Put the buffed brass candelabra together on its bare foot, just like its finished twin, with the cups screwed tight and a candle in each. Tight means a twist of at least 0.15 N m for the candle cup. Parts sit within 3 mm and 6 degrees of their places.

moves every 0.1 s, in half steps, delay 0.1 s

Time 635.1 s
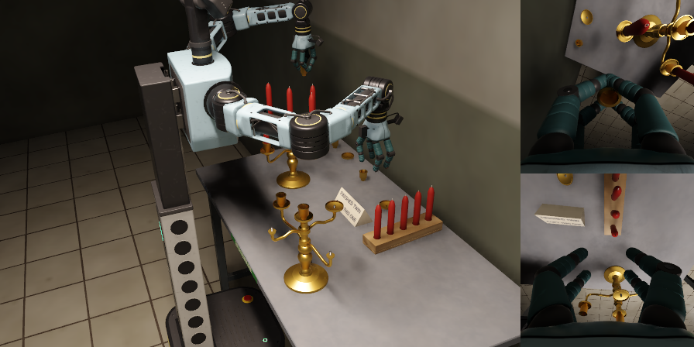C530 R572693595500600500544500410050t519467631i519533631m481533631r481467631e521641538 L533667745501600500431500427000t520503630i519496630m481495630r481509630e459626762

L476430360501474502500e529458475
L474444352501474502500
L472454349499472503500
L472460346498472501500
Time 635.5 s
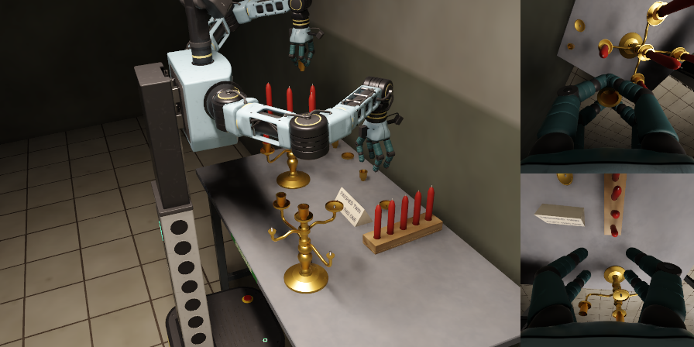C530 R572693595500600500544500410050t519467631i519533631m481533631r481467631e521641538 L530658724501600501442501419000t520503630i519496630m481495630r481509630e463619758

L472470346498472501500
L472478346498474501500e552456449
L472490346498474501500e553456443
L473500351498476501500e553460439
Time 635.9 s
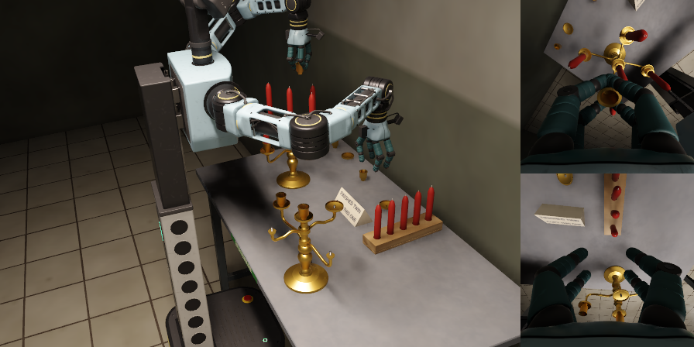C530 R572693595500600500544500410050t519467631i519533631m481533631r481467631e521641538 L526654700500600501454501411000t520503630i519496630m481495630r481509630e471613751

L475506372497478499500e547470444
L480508401497484499500e537478455
L487506439
hold
